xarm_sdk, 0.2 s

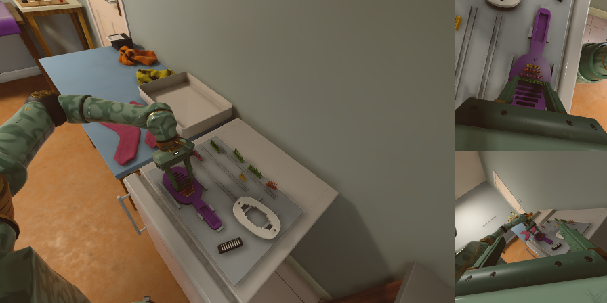R 384 -195 335, 31 95 -5, 87 -30 -39, 110. L 430 320 46, 6 -43 -90, -99 -16 1, 50. Camera 300 -51 613, 42 53 -74, 84 -54 10
right.set_servo_cartesian([383.9, -195.3, 335.1, -97.8, -67.1, -10.8])
right.set_gripper_position(850)
left.set_servo_cartesian([430.2, 320.2, 46.0, 179.4, -25.6, -80.3])
left.set_gripper_position(384)

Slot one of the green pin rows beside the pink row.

right.set_servo_cartesian([383.7, -194.8, 335.3, -97.9, -67.1, -10.7])
left.set_servo_cartesian([429.5, 320.1, 42.1, 179.3, -25.5, -80.4])
left.set_gripper_position(323)
